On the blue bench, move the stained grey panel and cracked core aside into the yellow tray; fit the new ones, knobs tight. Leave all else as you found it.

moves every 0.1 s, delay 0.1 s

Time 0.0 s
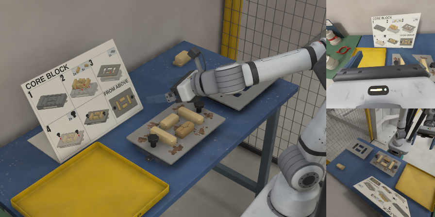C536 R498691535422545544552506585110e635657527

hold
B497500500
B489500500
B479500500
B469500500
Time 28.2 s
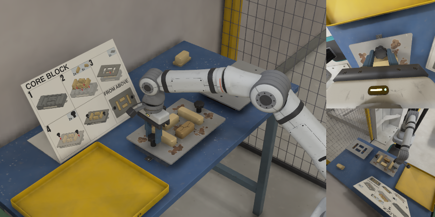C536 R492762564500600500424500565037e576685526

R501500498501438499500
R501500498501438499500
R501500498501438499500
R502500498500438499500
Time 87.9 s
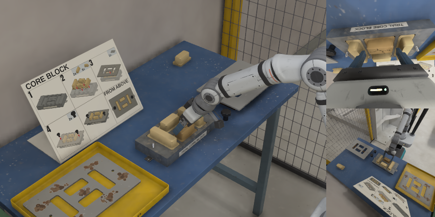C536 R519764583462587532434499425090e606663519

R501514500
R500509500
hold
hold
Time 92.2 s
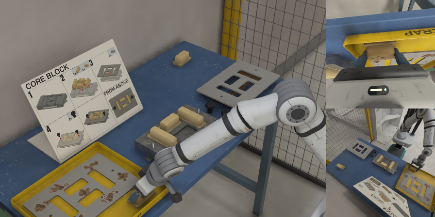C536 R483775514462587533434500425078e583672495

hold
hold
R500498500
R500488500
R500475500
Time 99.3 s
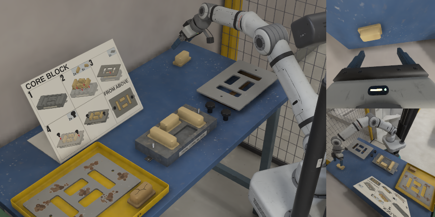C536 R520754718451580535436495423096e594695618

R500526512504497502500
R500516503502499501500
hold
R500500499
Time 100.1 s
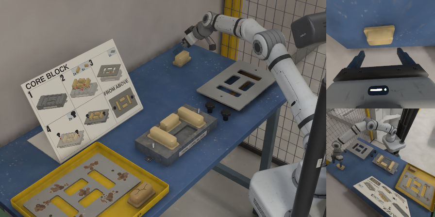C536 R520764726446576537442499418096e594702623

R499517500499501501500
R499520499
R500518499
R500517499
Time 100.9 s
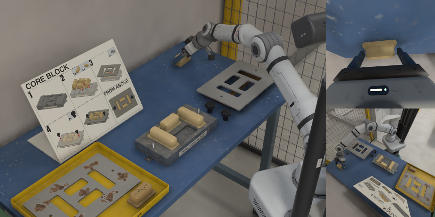C536 R520776726446575537442497419096e593705625

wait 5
R500499500500500500460
R500499500500500500460
R500499499500500500460
R500500499500500500460
R500500500500500500460
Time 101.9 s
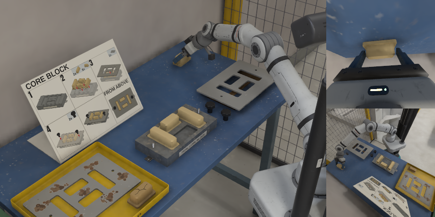C536 R520776726446575537442497419086e593705625

R500500500500500500460
R500500500500500500490
R501500500500500500490
R501492500500500500490
R501479500
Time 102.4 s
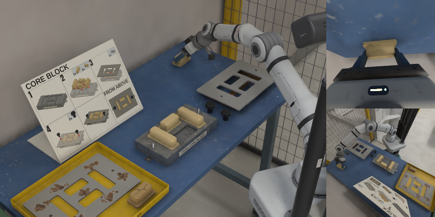C536 R520776726446575537442498419075e593705625

R500464499
R500455497500499499500
R500456489498501497500
R500462474496504496500
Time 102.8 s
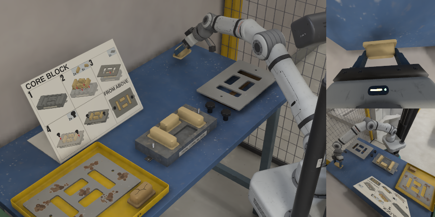C536 R520763725446576536442498419075e594701623

R500475460494507494500
R500488450494508493500
R501498446494508492500
R500500444495508492500
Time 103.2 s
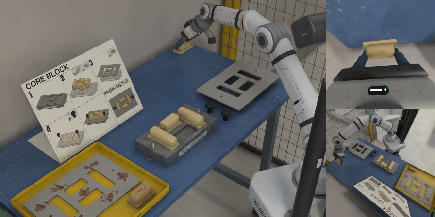C536 R521752710455582535435497424075e595687611

R500500444496508493500
R500501444498507494500
R500500444499506495500
R499500444500505495500
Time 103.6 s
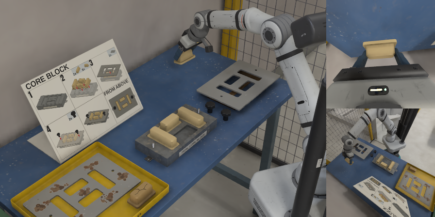C536 R521752687468588536427501432075e595674595

R499500445501504496500
R499500445502504497500
R498499445503503498500
R498499445503501499500
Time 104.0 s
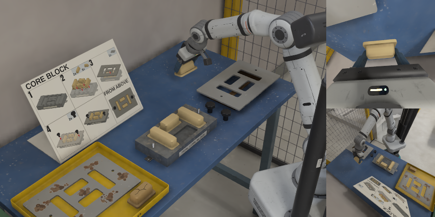C536 R522752664476588540422507438075e598665580

R498499445503500500500
R498499445503499501500
R497499445503498502500
R497499446503498503500
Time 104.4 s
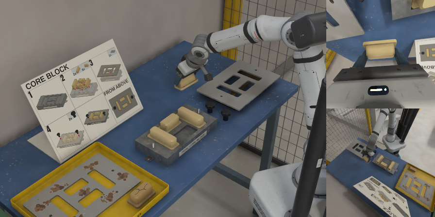C536 R521752640476586545422511439075e604659567

R497499445503497504500
R496499445503495505500
R496499445502494506500
R496499445501494507500
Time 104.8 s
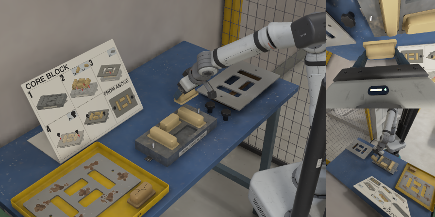C536 R520752617469582548424510436075e612656556

R496499444501493507500
R496499444500492507500
R496505453501493507500
R497514468503495506500
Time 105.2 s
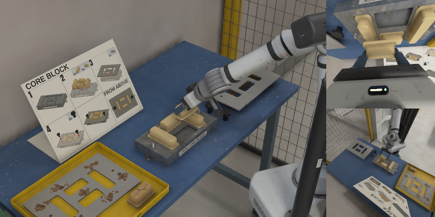C536 R519751594457577546430504428075e620654549

R498523482505497505500
R500527493507499504500
R500521498506499503500
R499510500
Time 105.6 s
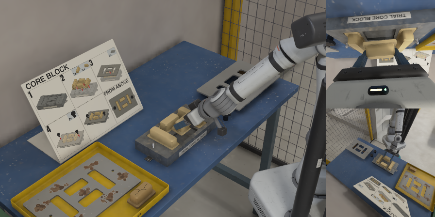C536 R519760584449570549434504425075e617654548

hold
hold
R500499500
hold
R501500500
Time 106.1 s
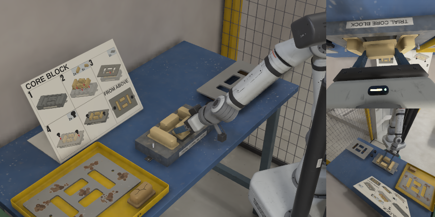C536 R519762584447568551434505425075e614655548

R502503500502500501500
R502505500
R501506500501500501500
R500505499
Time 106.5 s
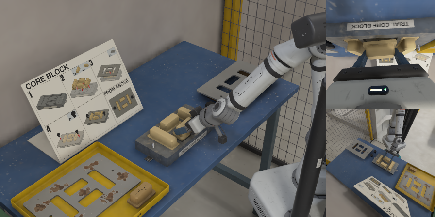C536 R519764584446567552434505425075e613655548

R500503497
R500503498497500499500
R500504501491500497500
R500506502490500497500
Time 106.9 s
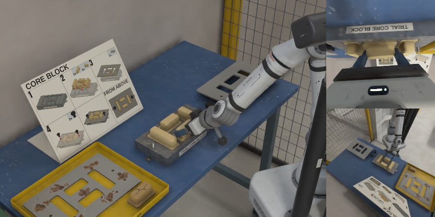C536 R519765584447569550434504425075e612655548

R500506501494500498500
R500505500
R500502500500500500500
hold
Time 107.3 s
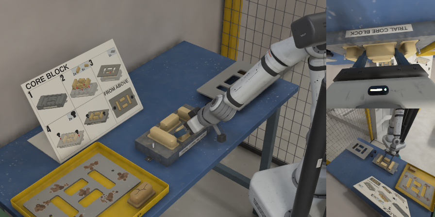C536 R519768584449574544434499425075e611655549

hold
R500502500500500500510
R500501500501500500509
hold
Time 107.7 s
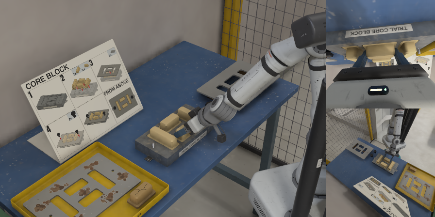C536 R519768584448574544434499425075e611655549

hold
R500498501
R500489501
R500478500
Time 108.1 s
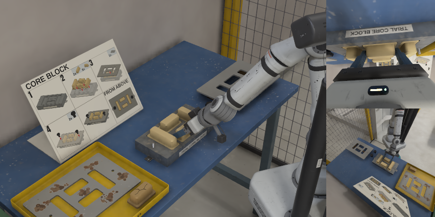C536 R519767584449573544434500425084e611655549

R500467500
R500461500
R500457500
R501458500
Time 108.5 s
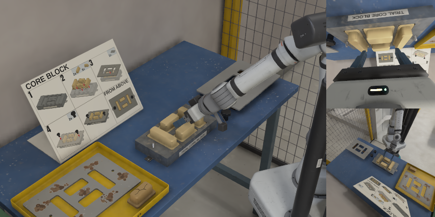C536 R519753584449573544434499425084e621654548

R500463500
R500471501
R500484500
hold
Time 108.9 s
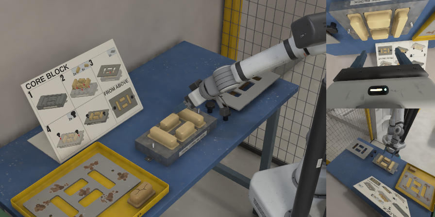C536 R519739584449574544434499425084e631653546

hold
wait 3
R499500501
hold
hold
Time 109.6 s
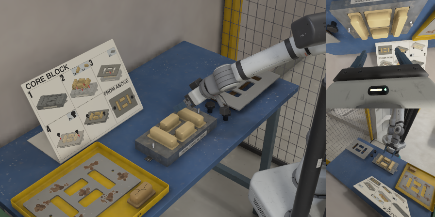C536 R519739584449574544434500425084e631653546

R500500500
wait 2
B497500500
B490500500
B480500500
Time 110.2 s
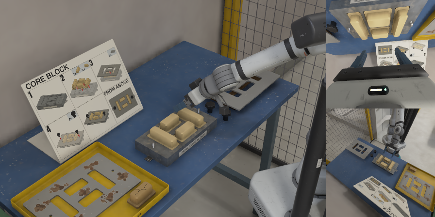C536 R519739584449574544434499425084e631653546

B469500500
B460500500
B455500500
B451500500
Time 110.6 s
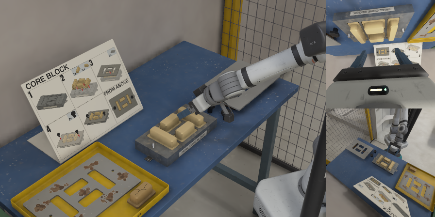C536 R523739573449574544434499425084e635653534

B450500499
B452500499
B456500499
B463500499
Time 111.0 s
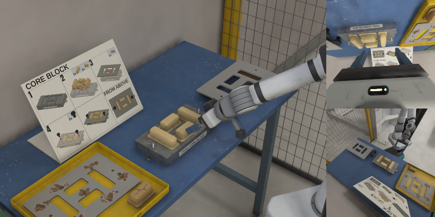C536 R529739553449574544434500425084e641653515

B473500499
B484500499
hold
hold
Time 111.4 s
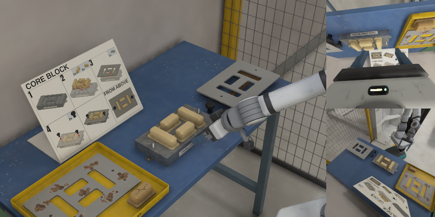C536 R532739542449574544434500425084e644653503

hold
R509502511502495499476 B500500500
R518505523504491498500
R527508536507487498500
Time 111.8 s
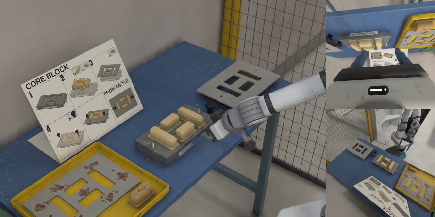C536 R533739543448574544436501423084e645653503

R530509542510485497500
R533509546513485497500
R534508547516486497500
R535508548517487497500
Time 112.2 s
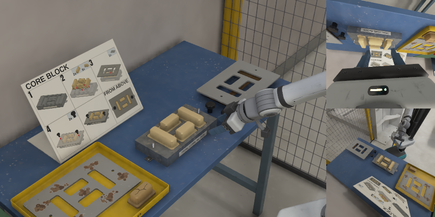C536 R545743560442570542454513412060e651653500

R535508548518488496500
R535507548519489496500
R535506549520491496500
R535507550521492496500
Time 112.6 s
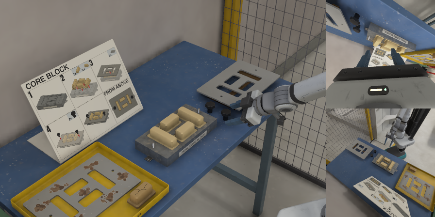C536 R559747580436561547472538412060e648653501

R535507550522493495500
R535508550523495494500
R536507549524496494500
R536507550525497493500
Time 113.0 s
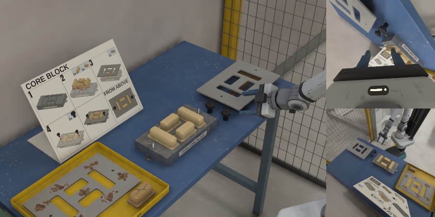C536 R573750601433549556484565425060e642653511

R536507550526498492500
R535508550528499491500
R535508549529500489500
R532511548528502488500
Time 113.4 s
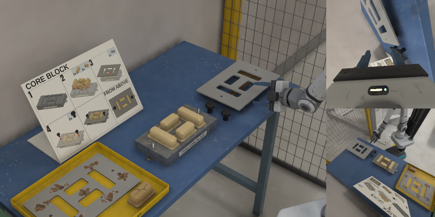C536 R588753622435531569495589455060e639657531

R527515543526503489500
R515523532518502493500
R504526519509501497500
R499517508
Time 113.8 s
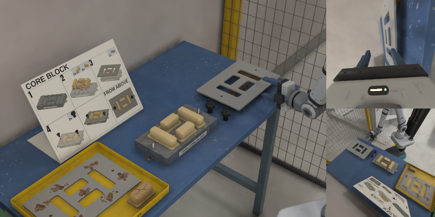C536 R599759640439514578508599488060e640667554

R498506502
hold
hold
R498504503499500499500
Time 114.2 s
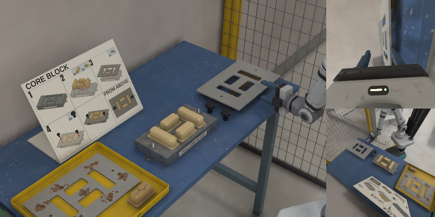C536 R598764642440512579508599491060e639671560

R495508506
R493509509
R492508510
R490505513
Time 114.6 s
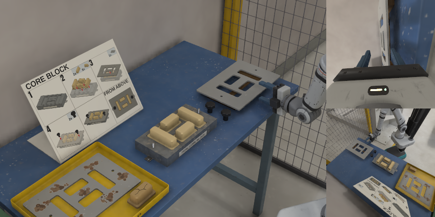C536 R597767645440513579509599490060e638673562

R488504516
R487503517
R488503515
R493501510
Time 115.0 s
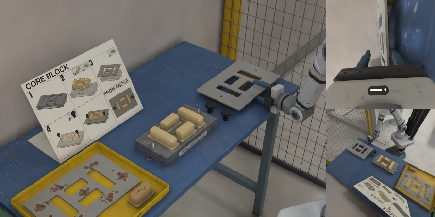C536 R592769651440513579509599490060e635676566

hold
hold
hold
R500500500500500500460
R500499500500500500460
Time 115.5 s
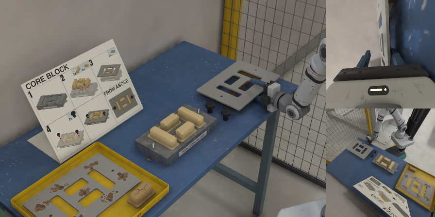C536 R590769653440513579509599490060e634677567

R500499500500500500460
R500500500500500500460
R500500500500500500460
R500498500500500500463
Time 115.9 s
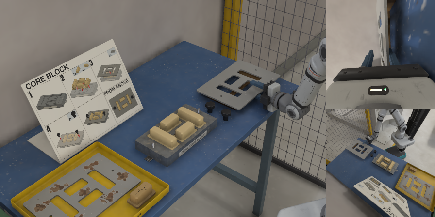C536 R590769653440514579509599490038e634677567

hold
hold
hold
hold
